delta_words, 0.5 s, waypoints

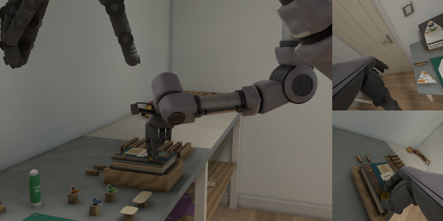R -33 313 1009, -1 100 -1, -20 1 98, 16, tips 14 28 124, 22 60 126, 5 58 125, -12 42 56, -28 39 51. L -95 14 399, 0 100 0, 98 0 21, 96, tips 15 12 123, 26 -105 124, 5 -106 125, -16 -106 122, -40 -102 103. Base. Camera 407, 0 18 98, 100 -1 0

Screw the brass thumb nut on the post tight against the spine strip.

R right 1 up 1 cw 43 close 15t502514496i499492498m500494497r500500501l500501499 L right 0 tipaway 0 B500500500
